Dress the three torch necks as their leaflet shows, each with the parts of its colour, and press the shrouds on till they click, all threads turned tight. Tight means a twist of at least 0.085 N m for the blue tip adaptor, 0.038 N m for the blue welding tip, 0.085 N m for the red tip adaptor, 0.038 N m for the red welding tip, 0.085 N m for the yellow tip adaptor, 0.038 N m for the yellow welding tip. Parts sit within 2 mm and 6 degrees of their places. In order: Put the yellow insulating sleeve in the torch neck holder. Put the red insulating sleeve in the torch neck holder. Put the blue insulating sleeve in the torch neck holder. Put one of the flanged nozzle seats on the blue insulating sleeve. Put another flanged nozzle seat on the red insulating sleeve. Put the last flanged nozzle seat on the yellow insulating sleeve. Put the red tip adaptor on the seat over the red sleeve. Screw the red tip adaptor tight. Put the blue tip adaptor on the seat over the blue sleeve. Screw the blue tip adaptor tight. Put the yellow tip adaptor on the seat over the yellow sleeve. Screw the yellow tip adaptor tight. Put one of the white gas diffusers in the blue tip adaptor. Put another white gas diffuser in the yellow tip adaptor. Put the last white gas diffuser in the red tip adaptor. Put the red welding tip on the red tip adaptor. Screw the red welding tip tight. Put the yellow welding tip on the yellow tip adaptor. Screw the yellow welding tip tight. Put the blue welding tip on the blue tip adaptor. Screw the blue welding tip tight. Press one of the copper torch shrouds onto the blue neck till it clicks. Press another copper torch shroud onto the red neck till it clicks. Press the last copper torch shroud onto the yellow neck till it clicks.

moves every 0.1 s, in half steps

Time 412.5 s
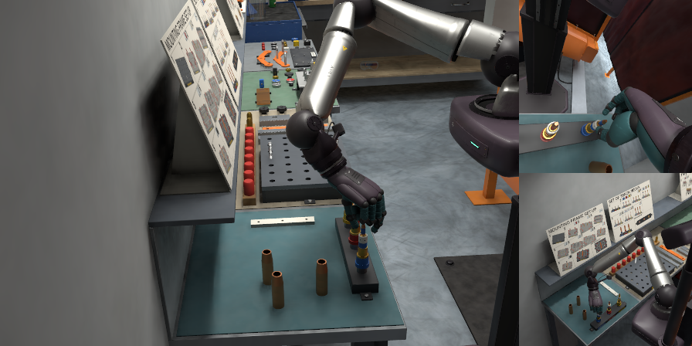C526 R546648489505600500587496450014t515527624i515568625m507543574r490540566l478539560e551551566

hold
Rt500503501i500495500
hold
Rt500504500i500495500
Rt499505500i500494500
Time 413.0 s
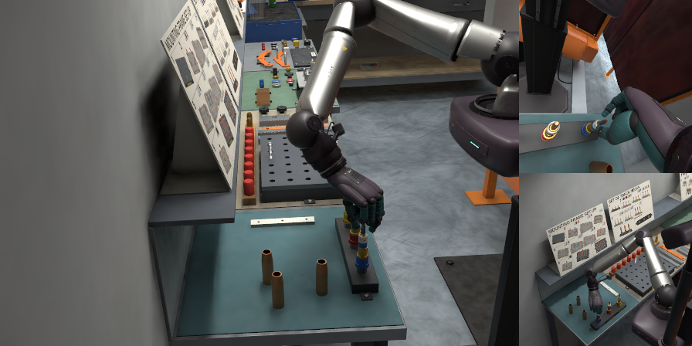C526 R546648489505600500587496450010t515529625i515563626m507543574r490540566l478539560e551551566

Rt500506500
Ri501494500
Rt500505500i501494500
Rt500505500i501494500
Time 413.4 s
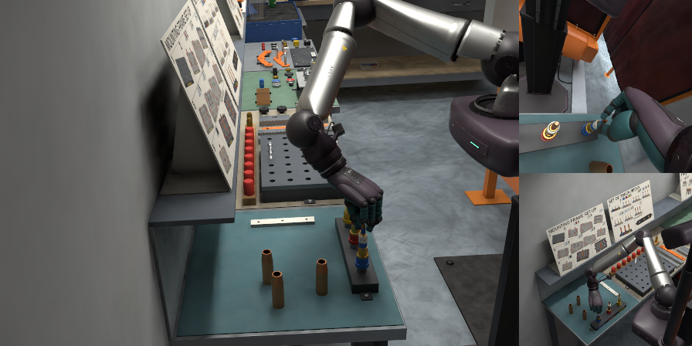C526 R546648489505600500586496450000t515535625i516557626m507543574r490540566l478539560e551551566

Rt500502500i501494500
Rt500505498i500495498m500500499r500500499
Rt501510496i502490495m500500497r500500497l501500498
Rt501516494i502486493
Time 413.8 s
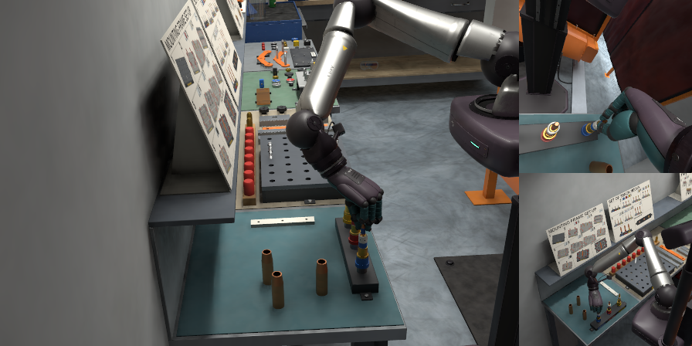C526 R546648489505600500587496450000t515536625i516553626m507543573r490540565l479539559e551551566

Rt501514495i502488494m500500497r500500497l501500497
Rt500508497i501494497m500500497r500500497
Rt500509497i501492497m500500497l501500497
Rt501511496i502490496m500500497r500500497
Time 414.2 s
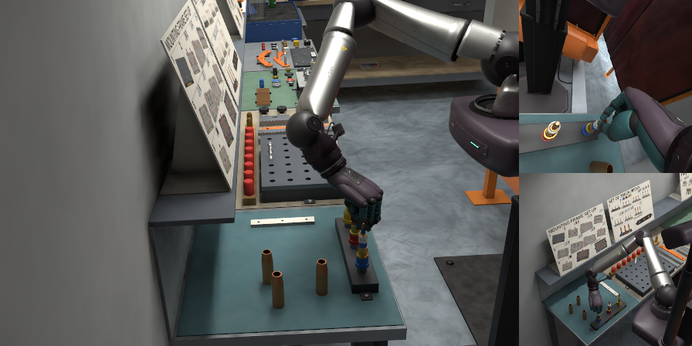C526 R546648490505600500586496450000t515537624i516554625m507544570r491540562l479539557e551551566

Rt501513496i502488495m500500497r500500497l500500498
Rt501514495i502486494m500500497l500500498
Rt501516495i502485494m500500497r499501497l500500498
R503496500t501516494m500500497l500501498
Rl500501498
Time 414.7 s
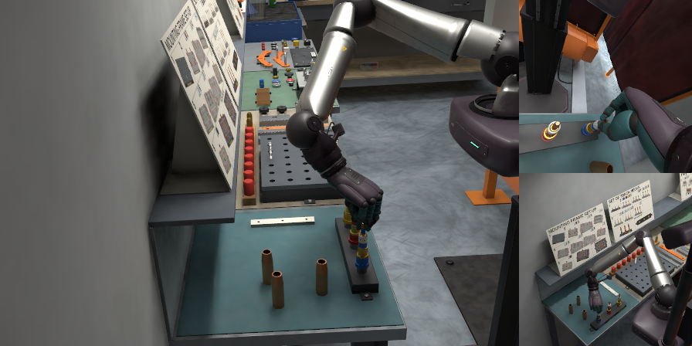C526 R546648490505600500586496450000t516538624i516553625m507544565r490540558l479540553e551551566

Ri503485493m500501498r500501499
hold
Rr500501499l500501499
hold
